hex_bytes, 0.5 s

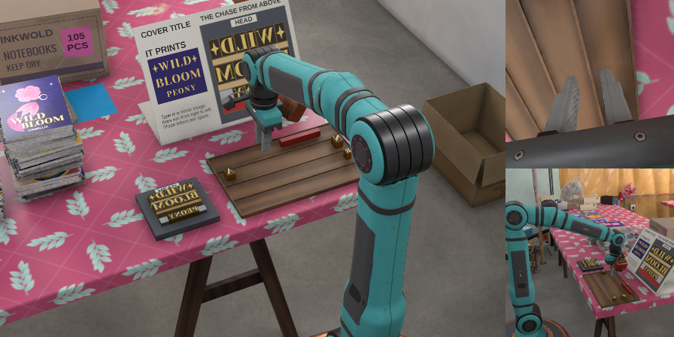R 17 1315 1576, -1 100 0, -41 0 91, 24. Camera 1378, 0 66 75, 100 1 0

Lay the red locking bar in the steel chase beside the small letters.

5DD8C4842800800800C7A
